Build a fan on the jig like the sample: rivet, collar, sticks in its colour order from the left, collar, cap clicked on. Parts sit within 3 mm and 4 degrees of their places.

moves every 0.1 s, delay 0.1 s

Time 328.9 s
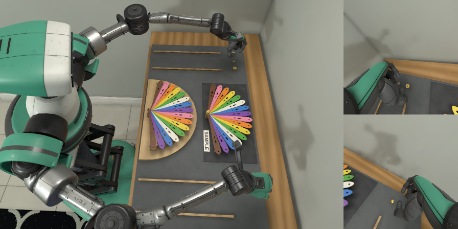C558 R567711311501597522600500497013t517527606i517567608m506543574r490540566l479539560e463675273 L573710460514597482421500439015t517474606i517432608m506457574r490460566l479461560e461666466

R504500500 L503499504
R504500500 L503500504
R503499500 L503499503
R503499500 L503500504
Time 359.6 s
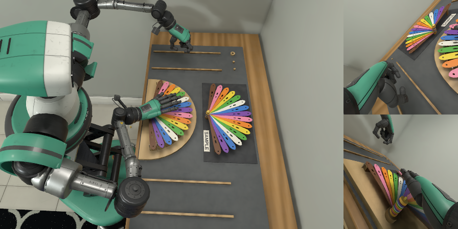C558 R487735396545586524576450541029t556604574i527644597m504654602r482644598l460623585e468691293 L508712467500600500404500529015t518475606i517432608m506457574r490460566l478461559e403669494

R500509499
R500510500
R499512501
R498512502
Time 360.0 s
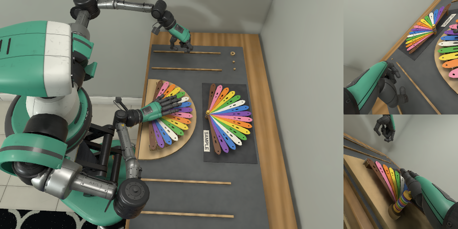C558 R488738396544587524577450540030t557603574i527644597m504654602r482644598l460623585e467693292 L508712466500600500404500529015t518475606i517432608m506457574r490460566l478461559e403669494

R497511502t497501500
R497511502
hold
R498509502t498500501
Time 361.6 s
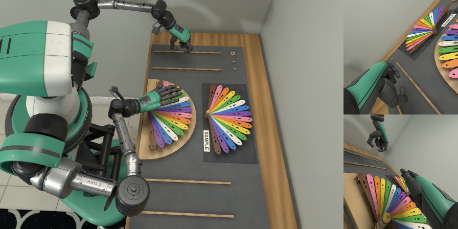C558 R487719397544587524576450541030t556604575i527644597m504654602r482644598l460623585e469683292 L508712467500600500404500529015t518475606i517432608m506457574r490460566l478461559e403669494

hold
hold
R500504500
R500509500
R499521500
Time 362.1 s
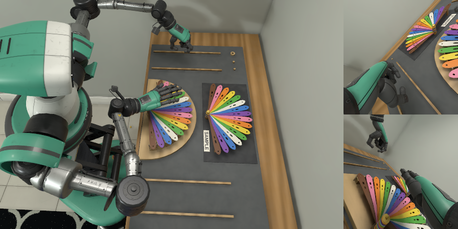C558 R487719397544586524576450541030t556604575i527644597m504654602r482644598l460623585e469684292 L508712467500600500404500529015t518475606i517432608m506457574r490460566l478461559e403669494

R498530499e497513501
R498533499e497514501
R499529500e497512502
R499522500
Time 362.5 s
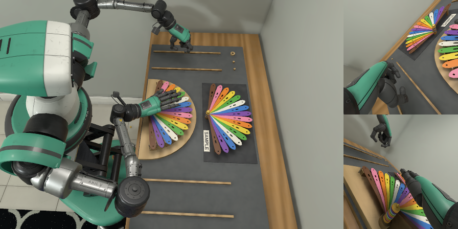C558 R487731396544586524576450541030t556604575i527644597m504654602r482644598l460623585e468690293 L508712467500600500404500529015t518475606i517432608m506457574r490460566l478461559e403669494

R500514500
R500510500
R500509500
R500510500
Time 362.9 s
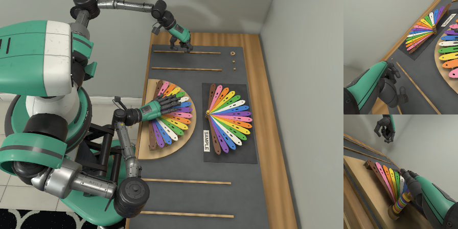C558 R487737396545586524576449540030t556603575i527644597m504654602r482644598l460623585e467692293 L508712467500600500404500529015t518475606i517432608m506457574r490460566l478461559e403669494

R500512501t499501500
R499512503
R498511503
R498512502t496502500
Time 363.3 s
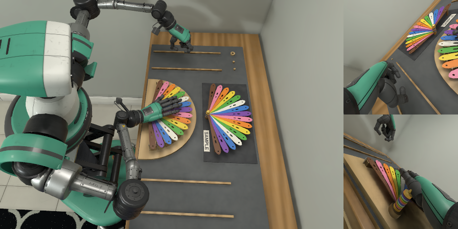C558 R488739396543587525577451540032t562602574i527644597m504654602r482644598l460623585e467693292 L508712466500600500404500529015t518475606i517432608m506457574r490460566l478461559e403669494

Rt494503500
R498509501t493503500
R497506501t493503500
R497500502t494502500e502500507
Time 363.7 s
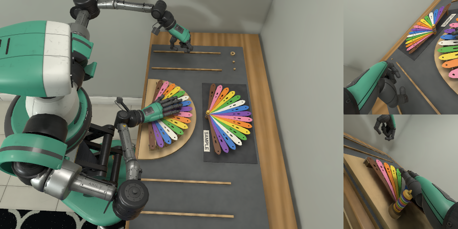C558 R488739396541588525578453541030t558603574i527644597m504654602r482644598l460623585e467693291 L508712466500600500404500529015t518475606i517432608m506457574r490460566l478461559e403669494

R497493502t493502500e503497507
R498486502e503494506
R499480501t496501500e503492503
R500471500t502499500e504487501
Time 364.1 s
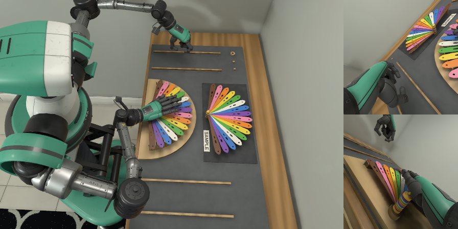C558 R487735397543587524577451541028t551605574i527644597m504654602r482644598l460623585e468690293 L508712467500600500404500529015t518475606i517432608m506457574r490460566l478461559e403669494

R500465499t504499500e504484499
R500464500t505499500e503484499
R500469500e503486499
R500481500e502491500
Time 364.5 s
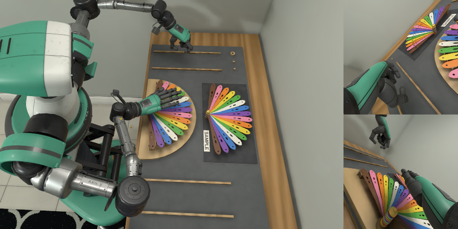C558 R487722397544586524576450541029t555604574i527644597m504654602r482644598l460623585e469684292 L508712467500600500404500529015t518475606i517432608m506457574r490460566l478461559e403669494

R500492500
Rt501499500
hold
Rt500500501
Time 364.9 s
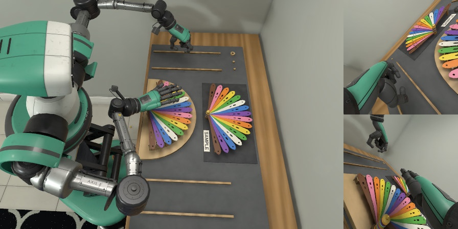C558 R487718397544586524576450541030t556604574i527644597m504654602r482644598l460623585e470683292 L508712467500600500404500529015t518475606i517432608m506457574r490460566l478461559e403669494

hold
hold
R499504500
R498509500
R497520500
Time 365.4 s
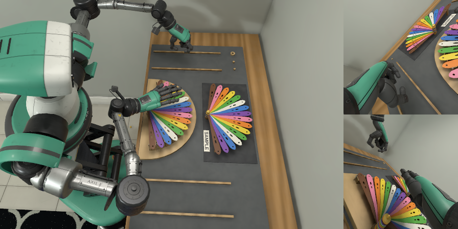C558 R487720397544586524576450541030t556604575i527644597m504654602r482644598l460623585e469684292 L508712467500600500404500529015t518475606i517432608m506457574r490460566l478461559e403669494

R495529500
R495533501e497515504
R495529501e498512504
R497521500e498508503
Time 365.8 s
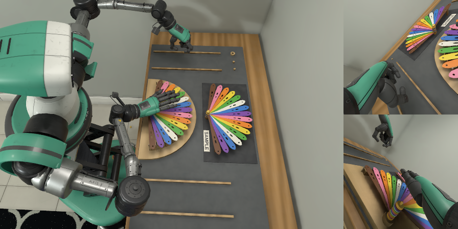C558 R485732397545586524576450541030t556604575i527644597m504654602r482644598l460623585e468690294 L508712467500600500404500529015t518475606i517432608m506457574r490460566l478461559e403669494

R498515500
R500510500
R500509500
R501510499
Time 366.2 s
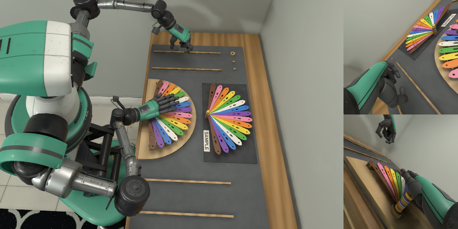C558 R485737397545586524576449541030t555604575i527644597m504654602r482644598l460623585e468692294 L508712467500600500404500529015t518475606i517432608m506457574r490460566l478461559e403669494

R502513499t500500499
R504516499
R504518498
hold
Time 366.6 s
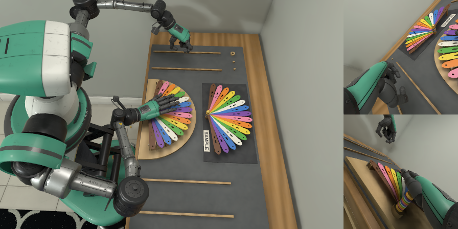C558 R485737397543587524577451541029t555604573i527644597m504654602r482644598l460623585e467693294 L507712466500600500404500529015t518475606i517432608m506457574r490460566l478461559e403669494

Rt502499501
R504516498t503499501
R504513498t502499501
R503507498t499500501
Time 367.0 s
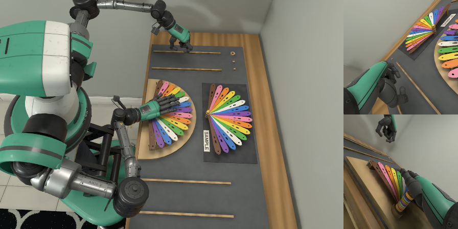C558 R485737397541588524578452541030t557604574i527644597m504654602r482644598l460623585e467693293 L507712466500600500404500529015t518475606i517432608m506457574r490460566l478461559e403669494

R503500498e501498502
R503493499e502494502
R502485500
R501472500
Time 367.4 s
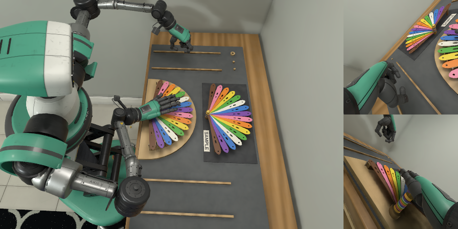C558 R486734397543587523577451541030t556604575i527644597m504654602r482644598l460623585e468691293 L508712467500600500404500529015t518475606i517432608m506457574r490460566l478461559e403669494

R500464499e504484498
R500464499e504482499
R500469500e503484500
R500480500
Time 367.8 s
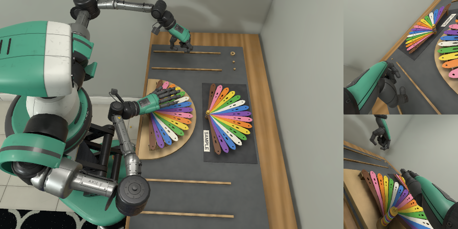C558 R486721397544586524576450540030t555604575i527644597m504654602r482644598l460623585e469684293 L508712467500600500404500529015t518475606i517432608m506457574r490460566l478461559e403669494

R500492500
hold
hold
R500500500
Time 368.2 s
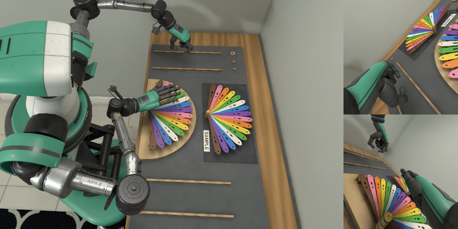C558 R486719397544586524576450541030t555604575i527644597m504654602r482644598l460623585e469683293 L508712467500600500404500529015t518475606i517432608m506457574r490460566l478461559e403669494

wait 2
Lt508495503i499490505m499500507r500500502
Lt532480503i501463509m498489533r500499519l501501507
Lt546462494i510438497m498446551r497477547l496492531
Lt541448479i515441484m500395521r491427547l483455544
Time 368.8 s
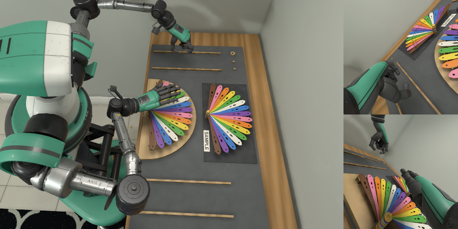C558 R486719397544586524576450541030t555604575i527644597m504654602r482644598l460623585e470683293 L508712467500600500404500529023t549457610i519393617m504443611r489459589l480461571e403669494

Lt521458477i513464480m501405493r488399511l471422518
Lt504475485i509484484m502446476r491421483l474430493
Lt498489493i504493492m501483485l489463481
Lt497495497m500492491r499487487l499488489
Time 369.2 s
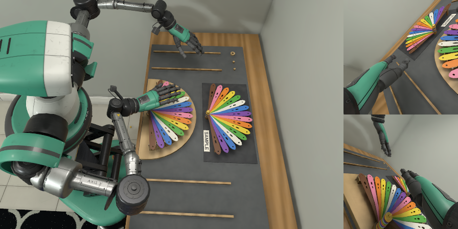C558 R486719397544586524576450541030t555604575i527644597m504654602r482644598l460623585e470683293 L508712467500600500404500529049t571415588i534355594m506348603r477358600l449383589e403669494

Li501499499l501493493
hold
Li500503503m500504504r501505506l502503504
Li499504505m500505506l501503504
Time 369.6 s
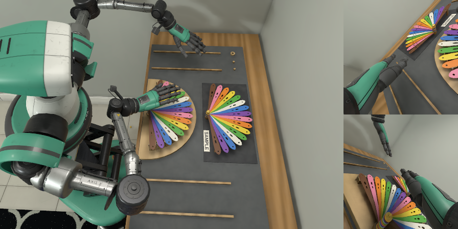C558 R486719397544586524576450541030t555604575i527644597m504654602r482644598l460623585e470683293 L508712467500600500404500529048t568413586i534355594m505344599r477354595l451377584e403669494

Li499504505m500506507r501505506l501503503
Li500501502m500502503r500501501l500500499
Lt499499500i500502502m500503504r500503503l500501501
Lt497497499i500503503m500505505r500504504l501504504
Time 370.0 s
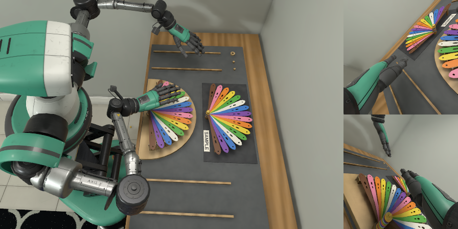C558 R486719397544586524576450541030t555604575i527644597m504654602r482644598l460623585e470683293 L508712467500600500404500529043t568412586i534358599m505349605r478359601l452380586e403669494

Lt495496499r500505505l501504505
Lt494496498i500503503r500504504l501503504
Lt503502501i499500500m500497497r500497497l499498499
Li500499499m500496496
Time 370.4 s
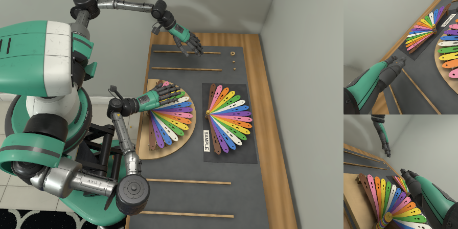C558 R486719397544586524576450541030t555604575i527644597m504654602r482644598l460623585e470683293 L508712467500600500404500529036t564409585i533362602m505353609r478363605l453383591e403669494

hold
Li500504503m500504504r501504504l500499498
Li499505504r501506505l501503503
Li499505505m500505505r500505505l502505505
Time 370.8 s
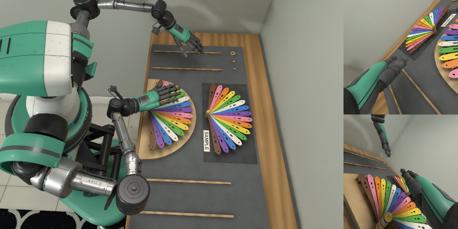C558 R486719397544586524576450541030t555604575i527644597m504654602r482644598l460623585e470683293 L508712467500600500404500529038t569412587i533364604m505354610r479363606l453384592e403669494

Li499504504m500504503r500504503l501504503
Li500502502m500499499r500502501l499495494
Lt498499499i500503503m500502502r500503503l499496495
Lt497498499i499505504m500506505r501507505l499498497
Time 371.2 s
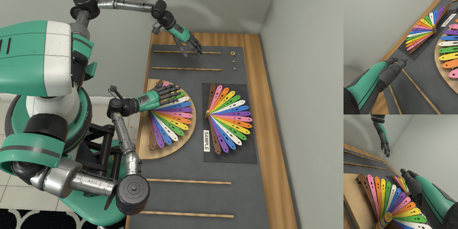C558 R486719397544586524576450541030t555604575i527644597m504654602r482644598l460623585e470683293 L508712467500600500404500529035t568412586i532368608m505356612r479367608l454386594e403669494

Lt496497499i499506504m500509506r501509506l500501500
Lt495496498i499506503m500507504r501507505
Lt503502501i501496497m500497497r499494496
Lm500494496l500499498
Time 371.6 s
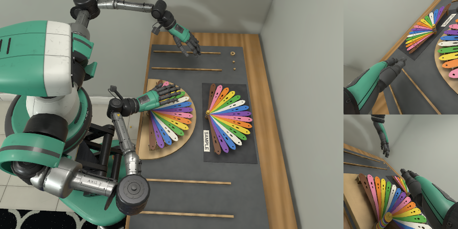C558 R486719397544586524576450541030t555604575i527644597m504654602r482644598l460623585e470683293 L508712467500600500404500529025t564409585i531373611m505364617r479373614l454390597e403669494

Ll500499498
Lr500498498l500499498
hold
Ll499498498
Li500503502m500504502r501504503l498495495
Li499505504m500507505r501509506l500501499
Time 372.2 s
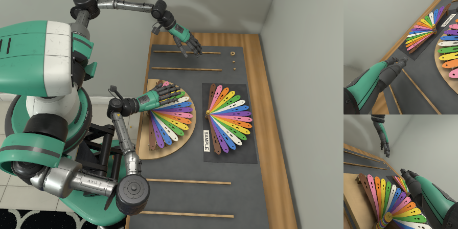C558 R486719397544586524576450541030t555604575i527644597m504654602r482644598l460623585e470683293 L508712467500600500404500529032t569412587i532369609m505360615r479368609l454391598e403669494

Li499506504m500509506r501509506l502506503
Li499508505m500510506r501509505l502506503
Li500499499m500501500r500501501l498493493
Lt499500500i500501501m500503502r500503502l498491493
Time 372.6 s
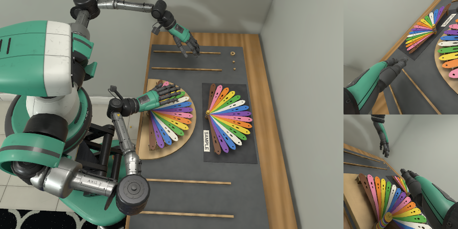C558 R486719397544586524576450541030t555604575i527644597m504654602r482644598l460623585e470683293 L508712467500600500404500529024t569412587i531376613m505370621r480378616l456397602e403669494

Lt498498499i499504502m500507504r501506503l499495495
Lt497498499i499509505m500512506r501510504l500501499
Lt496497499i499507504r501508503l500501500
Li499507503m500509503r501509503l500500498
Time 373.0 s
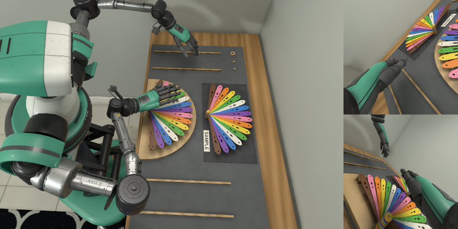C558 R486719397544586524576450541030t555604575i527644597m504654602r482644598l460623585e470683293 L508712467500600500404500529014t565410586i530382617m505379626r481387620l456396601e403669494

Lt496497499i499505502m500508502r501508503l499497497
Lt504503501i500497498m500491496r499491497l500503500
Ll501504502
Ll501504502
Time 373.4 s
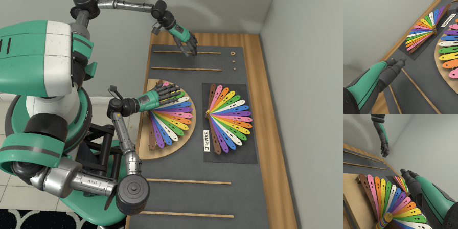C558 R486719397544586524576450541030t555604575i527644597m504654602r482644598l460623585e470683293 L508712467500600500404500529016t567411586i530382617m505376624r481383619l456397600e403669494

hold
hold
Lt509515507i499497498m500499499r500500499
Lt508550524i496494496m500498496r501497497l501497499
Lt486585531i493491493m499496492r504495495l505490495
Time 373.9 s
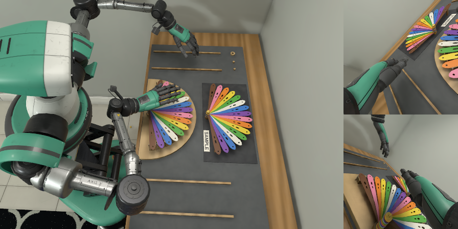C558 R486719397544586524576450541030t555604575i527644597m504654602r482644598l460623585e470683293 L508712467500600500404500529029t573420591i530379615m505372622r480380617l456398601e403669494

Lt448599517i492492493m499501491r506491490l507486492
Lt440574499i495495495m499498490r506493492l509485489
Lt461542488m499498493l507488489
Lt483518489r501497496l506492492
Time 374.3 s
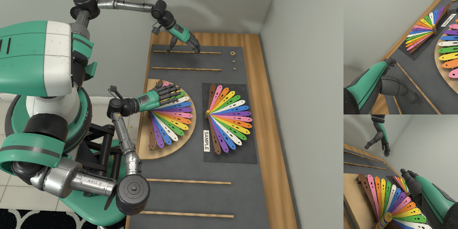C558 R486719397544586524576450541030t555604575i527644597m504654602r482644598l460623585e470683293 L508712467500600500404500529096t527524616i521371607m504371611r487372608l465382591e403669494

Lt496508494l503495494
Lt501502496
Lt498500498
Lt494500499
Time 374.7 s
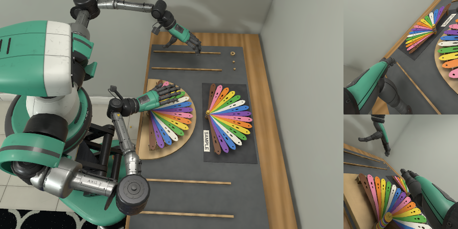C558 R486719397544586524576450541030t555604575i527644597m504654602r482644598l460623585e470683293 L508712467500600500404500529096t519536607i521370607m504369609r487369605l469375584e403669494

Lt514488508i501497499m500498500
Lt549457510i502495497m500493500r499497499l499500500
Lt565424496i504490493m500484497r497492497l497501501
Lt546401472i504492494m501481493r496491497l493501501
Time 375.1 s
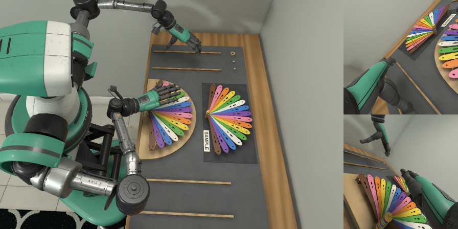C558 R486719397544586524576450541030t555604575i527644597m504654602r482644598l460623585e470683293 L508712467500600500404500529096t550511617i523366605m504364608r487367604l469375584e403669494

Lt500402458i503492493m501489496r496492497l492502501
Lt477435469i502496496r498496498
Lt474470488m500500501r499497498
Lt487491498m500498499r500498497
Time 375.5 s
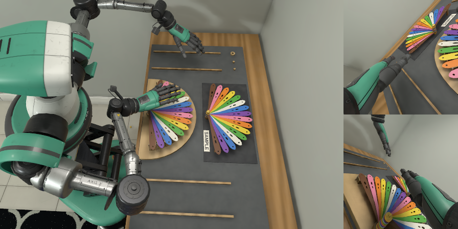C558 R486719397544586524576450541030t555604575i527644597m504654602r482644598l460623585e470683293 L508712467500600500404500529035t568403576i527357597m505349603r483357600l461377585e403669494

Lt491495499r500498498
Lm500499499
hold
hold
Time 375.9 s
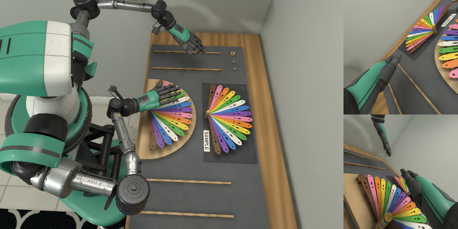C558 R486719397544586524576450541030t555604575i527644597m504654602r482644598l460623585e470683293 L508712467500600500404500529029t556396574i527357597m505347602r482355597l460377585e403669494

hold
Lt501500500
hold
Lt499500500
Lt497499500
Lt496499500
Lt499500500
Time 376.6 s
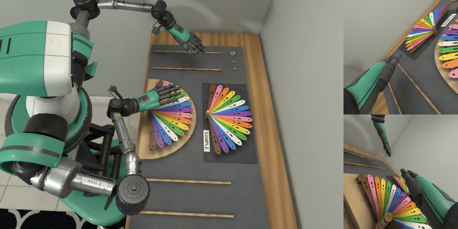C558 R486719397544586524576450541030t555604575i527644597m504654602r482644598l460623585e470683293 L508712467500600500404500529029t554395574i527357597m505347602r482355597l460377585e403669494

hold
hold
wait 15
R502498498 L497499499
R505495493499501501500 L493498498
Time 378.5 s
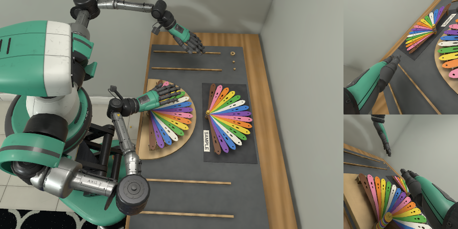C558 R486719397544586524576450541030t555604575i527644597m504654602r482644598l460623585e469683292 L508712467500600500404500529029t555396574i527357597m505347602r482355597l460377585e403669494

R512489482498502503500 L482496495e484502500
R520482472497503505500 L472493492
R527476462497503506500 L462491489
R531473457497504507500e484476458 L458491487
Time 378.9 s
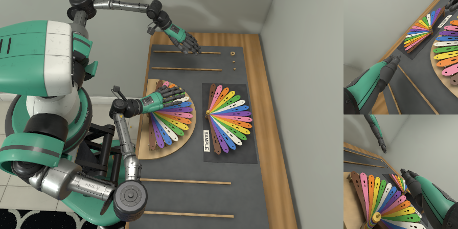C558 R492714389541589520580455540030t555604575i527644597m504654602r483644598l460623585e467678282 L500710464500600500404500529029t555396574i527357597m505347602r482355597l460377585e393669493

R533472454496504507500e481475460 L463492488
R534471454496504508500e479477464 L472493491
R535472454496504508500e479481469 L484496496
R534472452497505508500e479483473 L493498499
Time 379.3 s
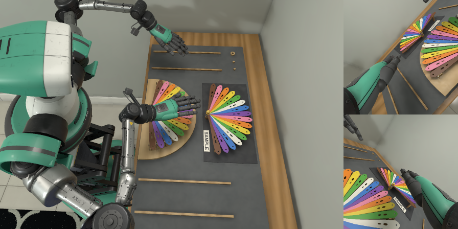C558 R505702370532594514586466537030t555604575i527644597m504654602r483644598l460623585e458669267 L486707460501600500404500529029t555396574i527357597m505347602r482355597l460377585e382669491

R531470446497505508500e477484474 L499500500
R527466439496505509500
R518462428496505509500
R509460421497505509500
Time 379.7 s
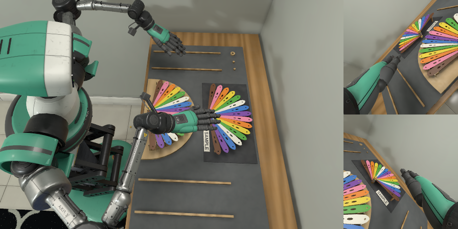C558 R517689346521597507592478533030t555604575i527644597m504654602r483644598l460623585e448663256 L485707460500600500404500529029t555396574i527357597m505347602r482355597l460377585e382669491

R496465423497505508500e462492473
R487471431497504507500e463493477
R480475440498503506500
R477479444498502505500
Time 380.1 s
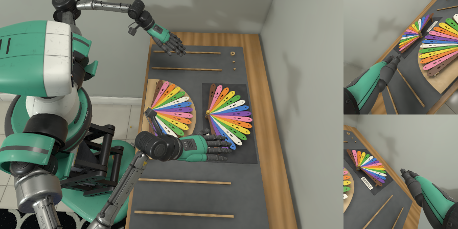C558 R514675316511599503595488527030t555604575i527644597m504654602r483644598l460623585e432661245 L485707460500600500404500529029t555396574i527357597m505347602r482355597l460377585e382669491

R477479446498502505500
R476479446498502505500
R476480446499502505500
R477481448499502504500
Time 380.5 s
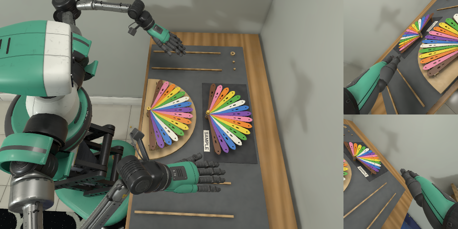C558 R504667293505600502597495525030t555604575i527644597m504654602r483644598l460623585e419662240 L485707460500600500404500529029t555396574i527357597m505347602r482355597l460377585e382669491

R480483454499502504500
R484486464498502503500
R490491478
R496495490499500501500
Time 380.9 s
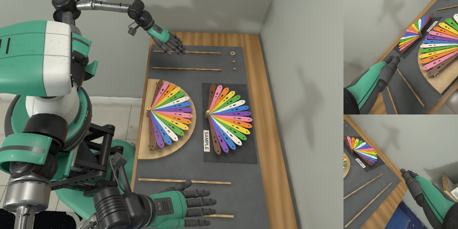C558 R496661276501600500597499523030t555604575i527644597m504654602r483644598l460623585e412663238 L485707460500600500404500529029t555396574i527357597m505347602r482355597l460377585e382669491

hold
R500500499500500501500
hold
hold
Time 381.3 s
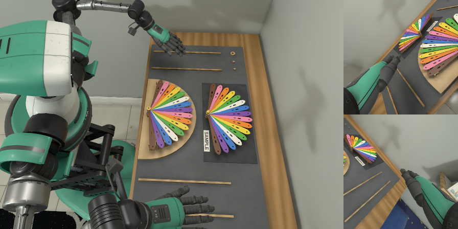C558 R496660274500600500597500523030t555604575i527644597m504654602r483644598l460623585e412663239 L485707460500600500404500529029t555396574i527357597m505347602r482355597l460377585e382669491

hold
B495501500
B485504500
B474508500
B463511500
